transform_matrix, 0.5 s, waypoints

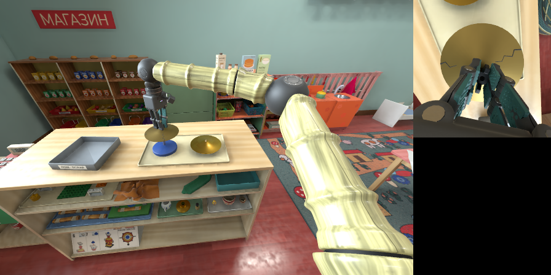R 770 158 151, 0 0 -100, -86 51 0, 17. Base. Camera 138 -7 501, 82 -6 -57, -8 -100 0
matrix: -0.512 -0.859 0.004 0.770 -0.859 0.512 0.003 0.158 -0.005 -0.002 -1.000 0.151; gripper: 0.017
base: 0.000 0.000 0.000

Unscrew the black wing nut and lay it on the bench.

matrix: -0.618 -0.786 0.004 0.770 -0.786 0.618 0.003 0.159 -0.005 -0.002 -1.000 0.149; gripper: 0.053
